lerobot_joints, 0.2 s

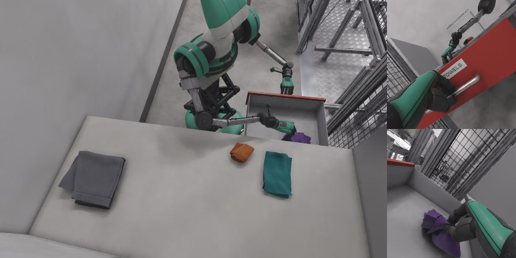R joints 52 26 -69 86 16 -30 40, 590 45 789, 33 25 -91, 74 53 41, 0, tips 17 39 123, 21 54 126, 7 53 126, -12 48 122, -27 49 109. L joints -14 38 7 88 126 -59 -104, 395 281 722, 37 -52 -77, -44 63 -64, 0, tips 17 -40 123, 23 -53 125, 6 -52 125, -12 -56 121, -27 -55 109. Torso joints 239. Base. Camera 709 -722 1950, -40 29 -87, 68 72 -8
{"right_j1.pos": 52.4, "right_j2.pos": 25.7, "right_j3.pos": -69.3, "right_j4.pos": 86.1, "right_j5.pos": 16.3, "right_j6.pos": -29.8, "right_j7.pos": 40.4, "right_grip.pos": 0, "right_thumb_x.pos": 17.0, "right_thumb_y.pos": 39.0, "right_thumb_z.pos": 123.4, "right_index_x.pos": 20.5, "right_index_y.pos": 54.2, "right_index_z.pos": 126.4, "right_middle_x.pos": 6.6, "right_middle_y.pos": 53.0, "right_middle_z.pos": 125.7, "right_ring_x.pos": -12.3, "right_ring_y.pos": 47.7, "right_ring_z.pos": 122.1, "right_little_x.pos": -27.2, "right_little_y.pos": 49.0, "right_little_z.pos": 109.2, "left_j1.pos": -14.2, "left_j2.pos": 37.7, "left_j3.pos": 6.7, "left_j4.pos": 88.1, "left_j5.pos": 125.5, "left_j6.pos": -59.3, "left_j7.pos": -104.4, "left_grip.pos": 0, "left_thumb_x.pos": 16.6, "left_thumb_y.pos": -39.8, "left_thumb_z.pos": 123.5, "left_index_x.pos": 22.8, "left_index_y.pos": -53.1, "left_index_z.pos": 124.6, "left_middle_x.pos": 5.7, "left_middle_y.pos": -51.7, "left_middle_z.pos": 124.7, "left_ring_x.pos": -12.3, "left_ring_y.pos": -55.6, "left_ring_z.pos": 121.5, "left_little_x.pos": -27.3, "left_little_y.pos": -55.2, "left_little_z.pos": 109.4, "t1.pos": 239.0, "forward.pos": 0.0, "left.pos": 0.0, "turn_left.pos": 0.0}

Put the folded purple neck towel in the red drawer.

{"right_j1.pos": 51.9, "right_j2.pos": 26.4, "right_j3.pos": -69.4, "right_j4.pos": 86.9, "right_j5.pos": 16.5, "right_j6.pos": -29.9, "right_j7.pos": 40.4, "right_grip.pos": 0, "right_thumb_x.pos": 20.5, "right_thumb_y.pos": 74.8, "right_thumb_z.pos": 103.4, "right_index_x.pos": 19.2, "right_index_y.pos": 29.9, "right_index_z.pos": 114.7, "right_middle_x.pos": 5.2, "right_middle_y.pos": 41.2, "right_middle_z.pos": 119.3, "right_ring_x.pos": -12.3, "right_ring_y.pos": 47.4, "right_ring_z.pos": 122.0, "right_little_x.pos": -27.2, "right_little_y.pos": 49.0, "right_little_z.pos": 109.2, "left_j1.pos": -14.2, "left_j2.pos": 38.0, "left_j3.pos": 6.9, "left_j4.pos": 88.2, "left_j5.pos": 125.9, "left_j6.pos": -59.2, "left_j7.pos": -103.6, "left_grip.pos": 0, "left_thumb_x.pos": 20.3, "left_thumb_y.pos": -74.4, "left_thumb_z.pos": 103.7, "left_index_x.pos": 19.3, "left_index_y.pos": -35.2, "left_index_z.pos": 115.5, "left_middle_x.pos": 4.7, "left_middle_y.pos": -42.9, "left_middle_z.pos": 119.5, "left_ring_x.pos": -11.8, "left_ring_y.pos": -52.1, "left_ring_z.pos": 119.8, "left_little_x.pos": -27.5, "left_little_y.pos": -51.6, "left_little_z.pos": 108.5, "t1.pos": 239.2, "forward.pos": 0.0, "left.pos": 0.1, "turn_left.pos": 0.0}
